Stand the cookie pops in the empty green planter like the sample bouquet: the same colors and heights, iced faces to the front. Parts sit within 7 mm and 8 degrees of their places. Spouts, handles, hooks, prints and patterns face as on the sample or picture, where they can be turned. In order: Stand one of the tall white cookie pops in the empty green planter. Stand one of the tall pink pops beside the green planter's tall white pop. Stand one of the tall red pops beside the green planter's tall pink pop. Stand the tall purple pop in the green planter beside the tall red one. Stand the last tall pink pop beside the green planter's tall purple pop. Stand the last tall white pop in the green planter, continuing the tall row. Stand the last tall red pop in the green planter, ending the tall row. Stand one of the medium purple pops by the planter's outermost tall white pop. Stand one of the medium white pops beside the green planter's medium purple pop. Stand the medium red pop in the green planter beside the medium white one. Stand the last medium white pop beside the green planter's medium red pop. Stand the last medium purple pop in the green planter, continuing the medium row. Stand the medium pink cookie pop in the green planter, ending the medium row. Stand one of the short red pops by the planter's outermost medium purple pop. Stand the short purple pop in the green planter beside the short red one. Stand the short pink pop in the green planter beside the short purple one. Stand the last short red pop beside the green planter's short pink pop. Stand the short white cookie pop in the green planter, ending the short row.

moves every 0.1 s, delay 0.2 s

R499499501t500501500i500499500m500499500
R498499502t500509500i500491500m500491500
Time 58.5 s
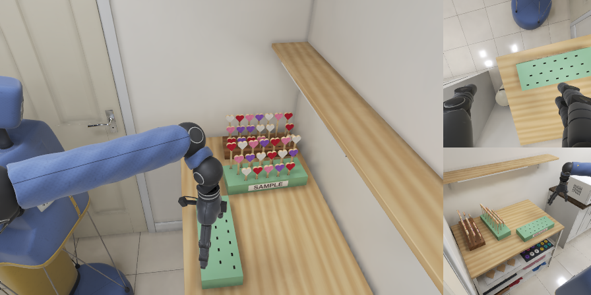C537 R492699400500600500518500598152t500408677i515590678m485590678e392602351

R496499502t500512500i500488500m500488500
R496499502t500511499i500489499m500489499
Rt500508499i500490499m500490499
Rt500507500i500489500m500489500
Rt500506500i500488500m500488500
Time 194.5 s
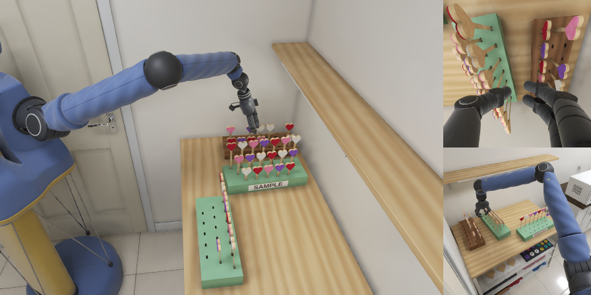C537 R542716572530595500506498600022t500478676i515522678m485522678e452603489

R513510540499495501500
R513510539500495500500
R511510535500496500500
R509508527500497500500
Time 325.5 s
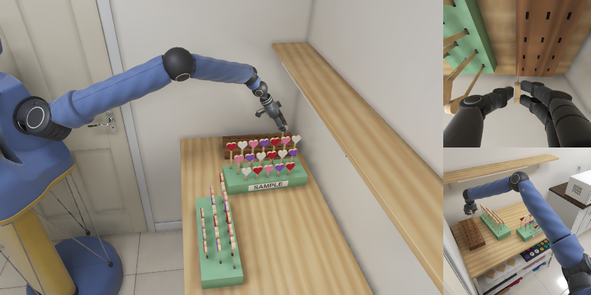C537 R582729593553585502497499600008t500484676i515514678m485514678e458611521

R450488480500509501500
R450489479500510501500
R450489479500512501500
R450488480500513500500
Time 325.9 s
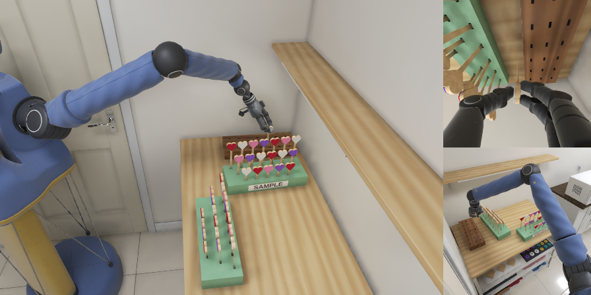C537 R558724584553584496510498599008t500484676i515514678m485514678e454602507

R450489480499514500500
R450489479500515500500e492488497
R450489479500516501500
R450489479500517501500
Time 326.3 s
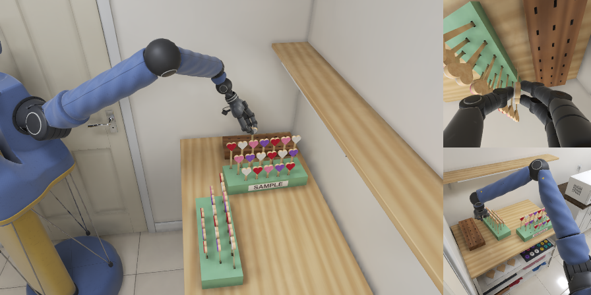C537 R537720575553584488528496596008t500484676i515514678m485514678e450596498

R451490479500518500500e489482507
R452491476500519500500e484474513
R452492474500519500500e485477509
R455495470500518500500e483477508
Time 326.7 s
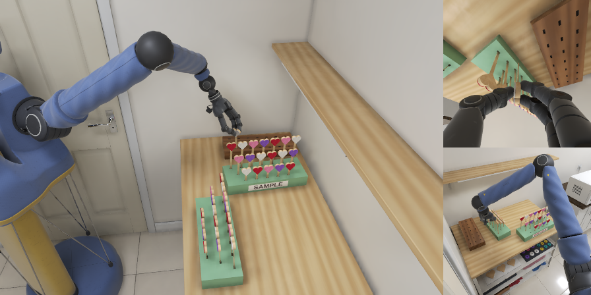C537 R518716567549584479547495588008t500484676i515514678m485514678e444588496

R459499465500518501500e485482503
R462501462501518501500e492492492
R464504460501518500500e497498485
R466505458500518500500e490490493
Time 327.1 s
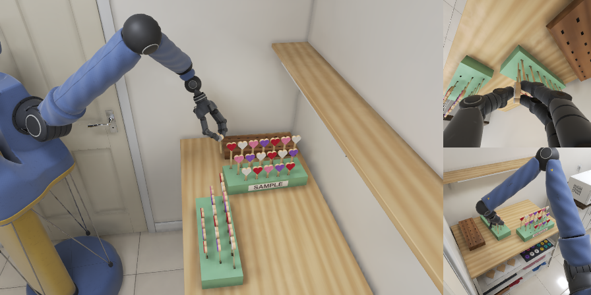C537 R496714552542584466571493570008t500484676i515514678m485514678e436577497

R469505457500517500500e488489492
R473504455500516500500e493497479
R478505451500515500500e497504469
R485507449500513500500i500493497e498507466
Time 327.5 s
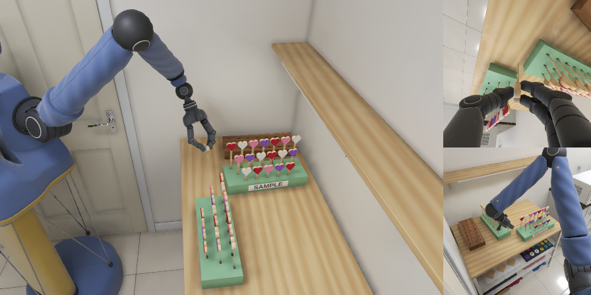C537 R482717534533584458586491550008t500484676i515514678m485514678e431573491

R491508448501512500500e496507465
R495508448500512500500
R499507449500511500500
R502508453500508500500
